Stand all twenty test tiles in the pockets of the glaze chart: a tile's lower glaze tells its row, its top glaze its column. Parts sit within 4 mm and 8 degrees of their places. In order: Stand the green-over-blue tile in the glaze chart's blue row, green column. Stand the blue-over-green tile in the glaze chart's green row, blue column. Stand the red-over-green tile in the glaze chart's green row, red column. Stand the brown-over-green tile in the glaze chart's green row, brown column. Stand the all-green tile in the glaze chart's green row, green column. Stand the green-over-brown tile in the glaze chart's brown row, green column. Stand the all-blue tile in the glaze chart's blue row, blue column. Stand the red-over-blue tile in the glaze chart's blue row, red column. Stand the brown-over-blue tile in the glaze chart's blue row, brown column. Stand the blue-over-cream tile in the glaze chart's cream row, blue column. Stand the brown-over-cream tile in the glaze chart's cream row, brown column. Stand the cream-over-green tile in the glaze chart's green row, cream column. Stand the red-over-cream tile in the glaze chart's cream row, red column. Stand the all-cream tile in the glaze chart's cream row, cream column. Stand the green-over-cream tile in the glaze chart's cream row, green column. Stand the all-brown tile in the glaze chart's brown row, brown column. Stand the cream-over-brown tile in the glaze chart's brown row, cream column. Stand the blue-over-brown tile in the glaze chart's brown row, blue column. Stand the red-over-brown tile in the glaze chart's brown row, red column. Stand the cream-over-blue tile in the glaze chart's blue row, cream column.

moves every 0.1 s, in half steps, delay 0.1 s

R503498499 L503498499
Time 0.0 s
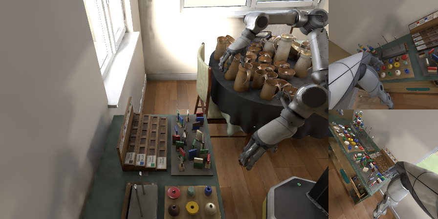C539 R581639496500600500409500459104t509490633i525612635m507613635r489613631e685599533 L570647364500600500591500541104t509510633i525388635m506387635r489387631e653608311

Ri499500500m500498500
Ri497500500m499479498r500489501
Ri494500500m498453484r499455493
Ri493500499m500442458r499437468
Rm501460454r500448443
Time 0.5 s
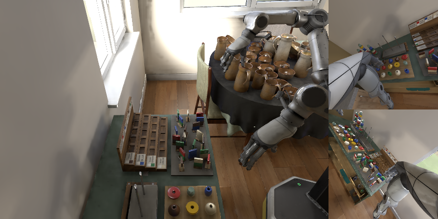C539 R581639496500600500409500459087t509490633i520612635m505575626r488581629e685599533 L570647364500600500591500541104t509510633i525388635m506387635r489387631e653608311

Rm502484468r500477450
Rm501496488r501495478
Rm500499493r501500493
Rm500500495r501500497
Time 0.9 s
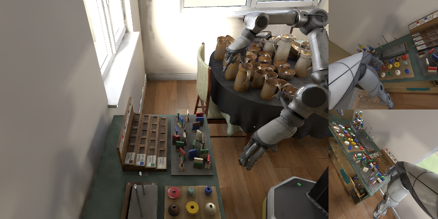C539 R581639496500600500409500459073t509490633i517612634m507547585r488543575e685599533 L570647364500600500591500541104t509510633i525388635m506387635r489387631e653608311

Rt500503501i499497501
R505492498t501506501i500490502
R505484498t502509500i500487501
R503484499t502510500i500487500
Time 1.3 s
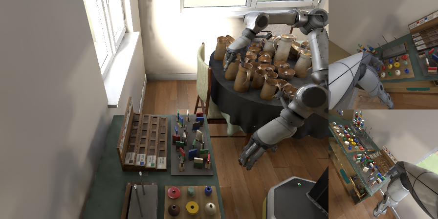C539 R581639496500600500409500459065t509495634i516605636m507547580r489543571e685599533 L570647364500600500591500541104t509510633i525388635m506387635r489387631e653608311

Rt502510500i500490500
Rt502510500i500490500
Rt502510500i500490500
Rt502510500i500489500
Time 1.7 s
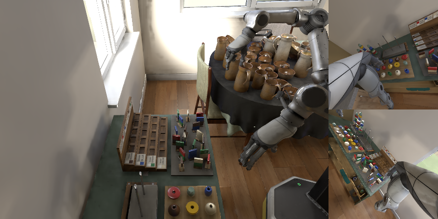C539 R581637496500600500409500459045t512508634i516590635m507547580r489543571e685598532 L570647364500600500591500541104t509510633i525388635m506387635r489387631e653608311

Rt502510500i500490500
R505496498t502510500i500489500
R508494497t502508500i500489500
Rt501507500i500489500
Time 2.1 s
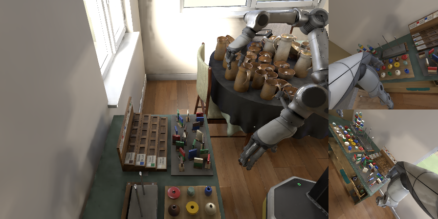C539 R581637496500600500409500459026t514520634i517577636m507547580r489543571e685598532 L570647364500600500591500541104t509510633i525388635m506387635r489387631e653608311

Rt501508500i500495500
Rt502509500i500496500
Rt500499500i500497500
Rt501509497i502486496m500500498r500501498
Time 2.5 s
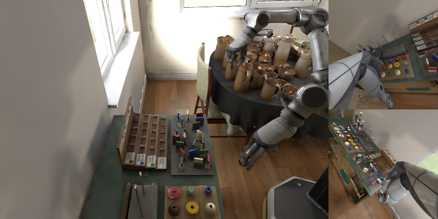C539 R582637496500600500409500459012t515529634i517569636m507547580r489543571e685598532 L570647364500600500591500541104t509510633i525388635m506387635r489387631e653608311

R503496499t500501500i500499500m500499500r500501500
R503492499t500502501m500500501e495494502 L505492498e497496501
R503484499t500500502m500500501r500500501e495486502 L503482499e497486501
R503474499t500502500i500499500e495476502 L503472499e498476504
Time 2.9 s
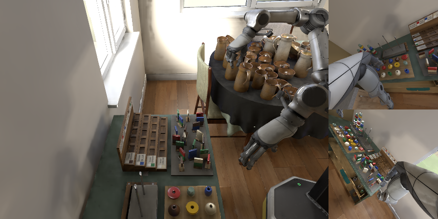C539 R582636496500600500409500459009t515531634i517566635m507547580r489544571e685598532 L570646364500600500591500541104t509510633i525388635m506387635r489387631e653608311

R503466499i499501500e496468500 L504466500e498470504
R504458500e496462500 L505458498e498464504
R505450498t500501500e496458500 L504450497e498458504
R504442497i500501500e494456499 L503444499e499454506
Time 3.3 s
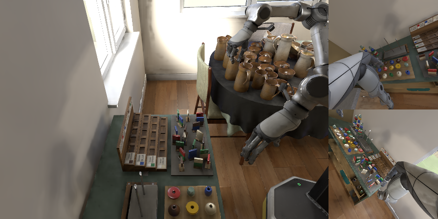C539 R582628496500600500409500459007t516533634i517567635m507547580r489544571e685591532 L570638364500600500591500541104t509510633i525388635m506387635r489387631e653601311

R503448499e494456499 L503450499e497458505
R503456499e495458502 L503458499e496460503
R503456499e495458502 L503456499e496460503
R503454499e495458502 L503454499e498458504
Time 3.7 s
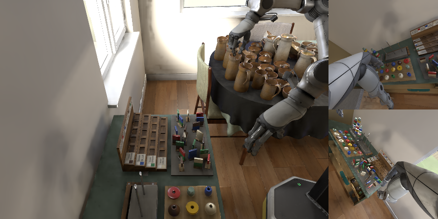C539 R582618496500600500409500459007t516534634i517567635m507547580r489544571e685582532 L570628364500600500591500541104t509510633i525388635m506387635r489387631e653591311

R504454500e496458500 L504454497e498458504
R505456498e496458500 L504456497e496460503
R504454497e496458500 L503456499e496460503
R503456499e493458501 L504458500e496460503
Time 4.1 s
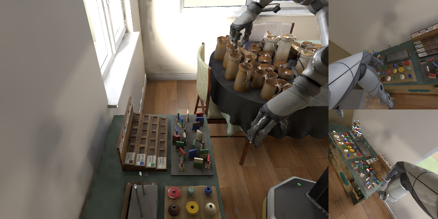C539 R582609496500600500409500459007t516534634i517567635m507547580r489544571e685573532 L570619364500600500591500541104t509510633i525388635m506387635r489387631e653582311

R503454499e493458501 L504456500e498458504
R503456499e495458502 L503456499e496460503
R503454499e496458500 L504454497e496460503
R504456500e496458500 L504456497e496460503
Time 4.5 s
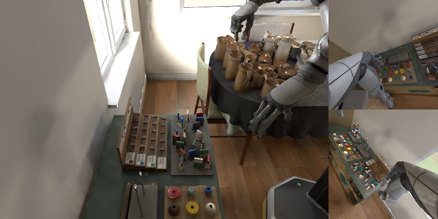C539 R582600496500600500409500459007t516534634i517567635m507547580r489544571e685564532 L570610364500600500591500541104t509510633i525388635m506387635r489387631e653573311

R505454498e496458500 L504454497e498458504
R504456497e495458502 L504456500e496460503
R503456499e493458501 L504454500e496460503
R503454499e493458501 L503454499e498458504
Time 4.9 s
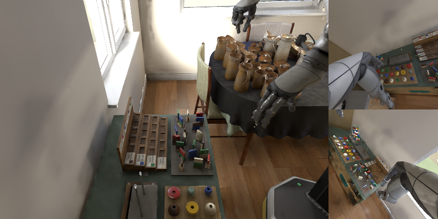C539 R582591496500600500409500459007t516534634i517567635m507547580r489544571e685555532 L570601364500600500591500541104t509510633i525388635m506387635r489387631e653564311

R504456500e495458502 L503458499e498460504
R505454498e496458500 L505456498e496460503
R504454497e496458500 L505456498e496460503
R504456497e493458501 L504456497e496460503
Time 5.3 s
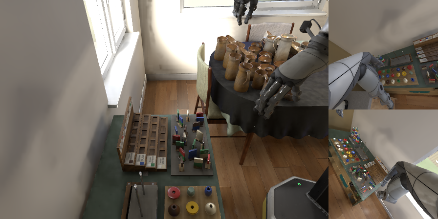C539 R582582496500600500409500459007t516534634i517567635m507547580r489544571e685546532 L570592364500600500591500541104t509510633i525388635m506387635r489387631e653555311

R503456499e493458501 L503456499e496458505
R504454500e495458502 L503454499e497458505
R504454500e495458502 L504454500e498458504
R505456498e495458502 L505456498e496460503
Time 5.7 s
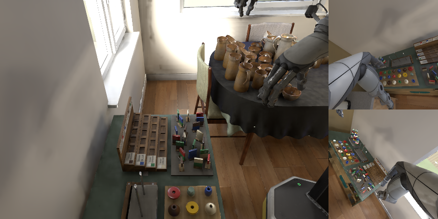C539 R582572496500600500409500459007t516534634i517567635m507547580r489544571e685537532 L570582364500600500591500541104t509510633i525388635m506387635r489387631e653546311

R504460497e493458501 L505460498e496462503
R504466497e495460502 L504466497e495464502
R503474499e495468502 L503474499e495472502
R503482499e495482502 L503484499e496484503
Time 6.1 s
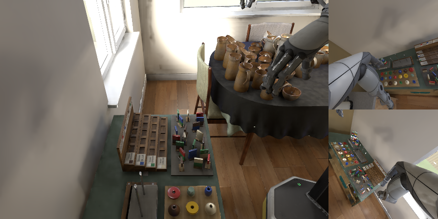C539 R582565496500600500409500459007t516534634i517567635m507547580r489544571e685528532 L570575364500600500591500541104t509510633i525388635m506387635r489387631e653537311

hold
hold
hold
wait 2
B502499500
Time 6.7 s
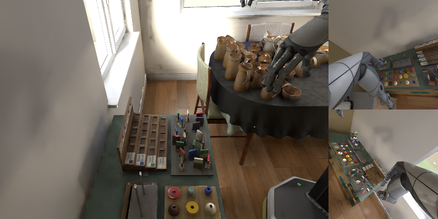C539 R582564496500600500409500459007t516534634i517567635m507547580r489544571e685525532 L570574364500600500591500541104t509510633i525388635m506387635r489387631e653535311

B509494500
B520488500
B530482500
B539477500
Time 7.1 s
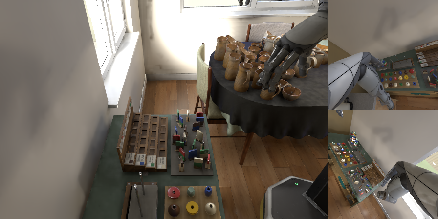C539 R577563497500600500409500459007t516534634i517567635m507547580r489544571e681525533 L565573365500600500591500541104t509510633i525388635m506387635r489387631e648535312

B546473500
B550470500
L505496498 B551469500
B551469500
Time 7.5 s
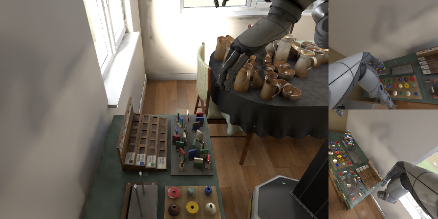C539 R552564500501600500409500459007t516534634i517567635m507547580r489544571e659525535 L540574367501600500591500541104t509510633i525388635m506387635r489387631e627535314

B549471500
B544475500
B537479500
B528483499
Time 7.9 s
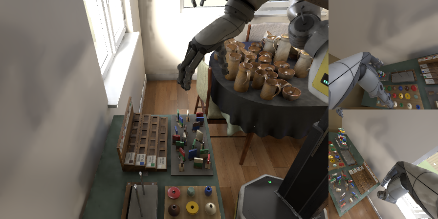C539 R529564502500600500409500459007t516534634i517567635m507547580r489544571e636525538 L518574370500600500591500541104t509510633i525388635m506387635r489387631e604535316

B518489500
B508495500
hold
hold
